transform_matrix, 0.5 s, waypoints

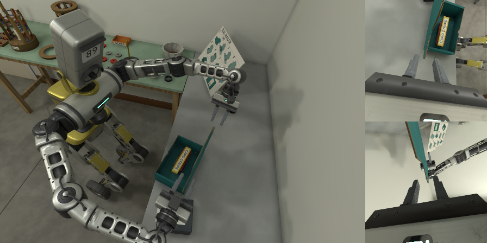R 595 -140 250, 0 100 0, -100 0 3, 34. L 593 180 230, -3 -47 -88, -100 0 4, 34. Base. Camera 656 -396 907, -23 57 -79, 89 45 7
right matrix: -0.035 -0.999 -0.004 0.595 0.002 -0.004 1.000 -0.140 -0.999 0.035 0.002 0.250; gripper: 0.034
left matrix: 0.018 -0.999 -0.032 0.593 -0.884 -0.002 -0.467 0.180 0.466 0.037 -0.884 0.230; gripper: 0.034
base: 0.000 0.000 0.000

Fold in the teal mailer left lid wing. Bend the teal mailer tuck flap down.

right matrix: -0.027 -1.000 -0.005 0.595 -0.007 -0.005 1.000 -0.093 -1.000 0.027 -0.006 0.251
left matrix: 0.012 -0.999 -0.036 0.590 -0.880 0.007 -0.474 0.154 0.474 0.037 -0.880 0.182
